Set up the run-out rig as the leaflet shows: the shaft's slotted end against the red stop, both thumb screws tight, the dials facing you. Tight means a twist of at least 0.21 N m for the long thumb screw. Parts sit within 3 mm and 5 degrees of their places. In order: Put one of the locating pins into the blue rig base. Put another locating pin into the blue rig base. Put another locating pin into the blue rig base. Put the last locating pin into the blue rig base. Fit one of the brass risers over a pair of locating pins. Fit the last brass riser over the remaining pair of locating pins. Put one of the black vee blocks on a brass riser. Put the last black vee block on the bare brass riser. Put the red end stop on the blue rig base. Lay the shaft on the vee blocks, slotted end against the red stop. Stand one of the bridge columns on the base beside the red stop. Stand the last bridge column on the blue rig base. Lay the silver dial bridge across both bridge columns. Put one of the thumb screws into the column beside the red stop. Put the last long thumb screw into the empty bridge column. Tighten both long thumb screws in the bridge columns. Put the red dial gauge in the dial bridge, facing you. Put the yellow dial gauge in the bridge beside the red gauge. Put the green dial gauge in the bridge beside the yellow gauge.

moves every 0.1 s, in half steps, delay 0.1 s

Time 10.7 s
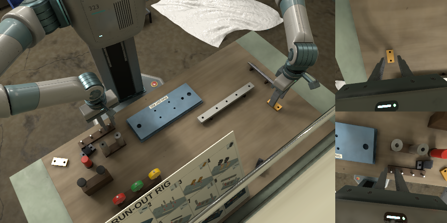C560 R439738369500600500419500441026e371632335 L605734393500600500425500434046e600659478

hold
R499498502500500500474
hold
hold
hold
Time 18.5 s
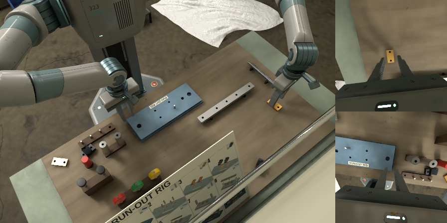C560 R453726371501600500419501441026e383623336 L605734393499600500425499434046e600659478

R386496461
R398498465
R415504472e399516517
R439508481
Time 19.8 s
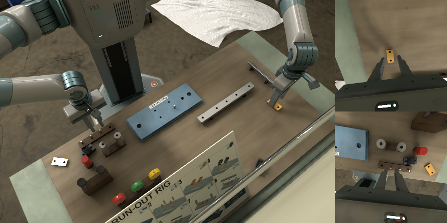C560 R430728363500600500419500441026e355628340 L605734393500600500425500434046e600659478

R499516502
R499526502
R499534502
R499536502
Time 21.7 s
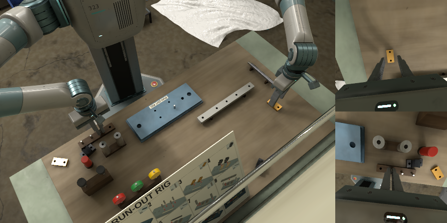C560 R431738363500600500419500441007e358634337 L605734393500600500425500434046e600659478

R501458503
R507452505
R528458515
R553470529e570472490
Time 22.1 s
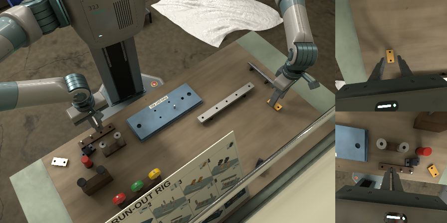C560 R432730364500600500419500441007e359629338 L605734393500600500425500434046e600659478

R580482541e613474485
R598490551e634478487
R608494554e645486491
R611496557e646490500
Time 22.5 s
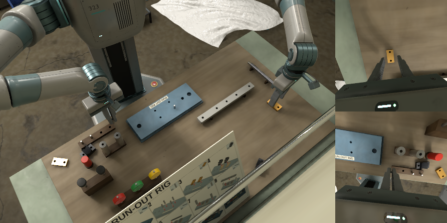C560 R449728372499600499419499441007e382625336 L605734393500600500425500434046e600659478

R611496557e639496506
R609496557e634500515
R609494557e627502521
R609494557e623504526
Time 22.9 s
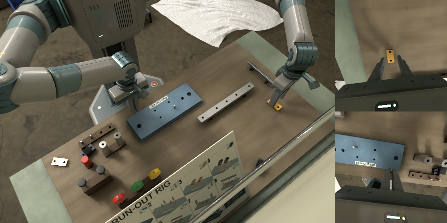C560 R470727382499600500419499441007e408623338 L605734393500600500425500434046e600659478

R609494557e618506532
R605496555e610508536
R597496550e599508538
R582498542
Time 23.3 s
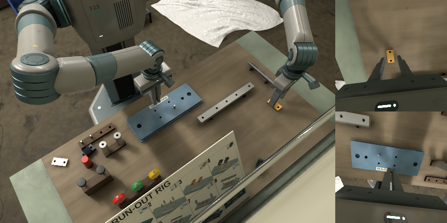C560 R490727392499600500419499441007e429624345 L605734393500600500425500434046e600659478

R557510530
R531524518
R512528507
R502522501
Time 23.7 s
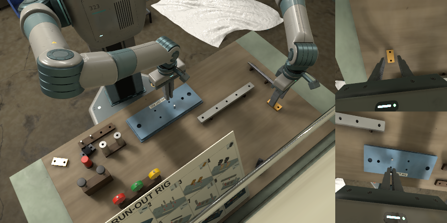C560 R498730396500600500419500441007e437627348 L605734393500600500425500434046e600659478

R497512501
hold
hold
hold
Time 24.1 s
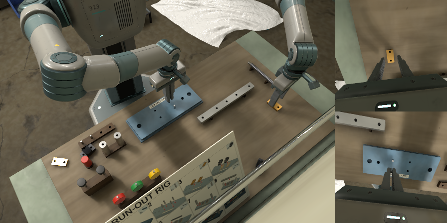C560 R498732396500600500419500441007e438628348 L605734393500600500425500434046e600659478

hold
R497500501
R497502501
R496506500
R496508500
R497508501
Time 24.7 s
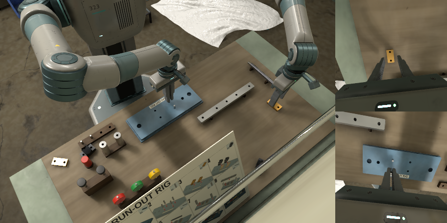C560 R498733396500600500419500441007e438629348 L605734393500600500425500434046e600659478

R497508501
R497510501
R497512501
R497510501
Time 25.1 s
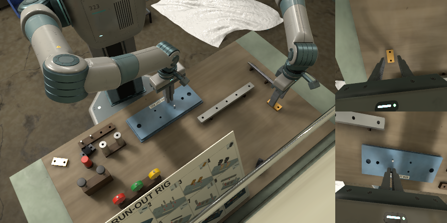C560 R498735396500600500419500441007e439631348 L605734393500600500425500434046e600659478

R497510501
R497508501
R497508501
hold
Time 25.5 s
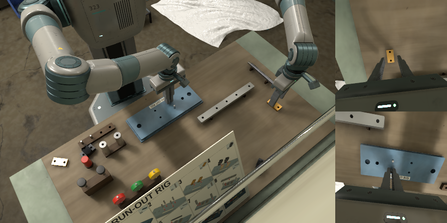C560 R498736396500600500419500441007e439632348 L605734393500600500425500434046e600659478

R497498501
hold
hold
hold
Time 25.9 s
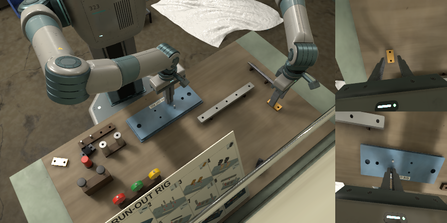C560 R498736396500600500419500441007e439632348 L605734393499600500425500434046e600659478

hold
hold
R498498499500500500516
hold
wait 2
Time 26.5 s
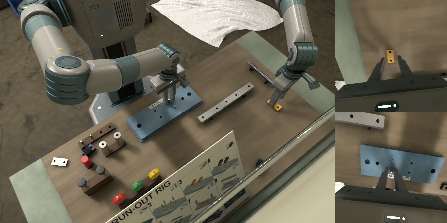C560 R498736396500600500419500441023e439632348 L605734393500600500425500434046e600659478

hold
R497492501
R497480501
R492464499
R482450495
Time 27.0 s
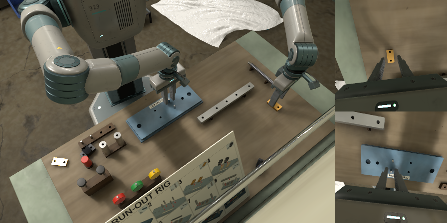C560 R498733396500600500419500441023e438630347 L605734393499600500425499434046e600659478

R460452482
R432468465
R406484454e405482464
R394492447500500500503
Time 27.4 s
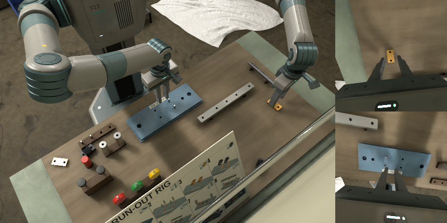C560 R487727391500600500419500441023e426625343 L605734393499600500425499434046e600659478

R390494445
R388496445
R388496445e373500475
R388496445e370500482
